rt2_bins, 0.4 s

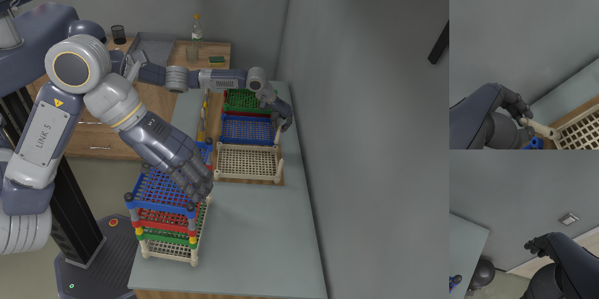R 561 -209 525, 0 0 -100, 100 0 0, 96, tips 15 -12 123, 21 106 124, 4 106 125, -13 107 122, -28 104 102. L 693 430 154, 0 0 -100, -97 -26 0, 7, tips 16 -37 124, 24 -60 125, 6 -57 125, -10 -43 56, -22 -41 51. Base. Camera 733 -520 945, -19 68 -71, 95 30 4

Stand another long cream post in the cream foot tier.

0 128 128 128 128 128 128 0 128 128 128 128 128 128 128 128 128 128 128 128 128 128 128 128 129 108 128 128 128 255 128 128 128 128 128 128 128 128 128 128 128 128 128 128 128 128 128 128
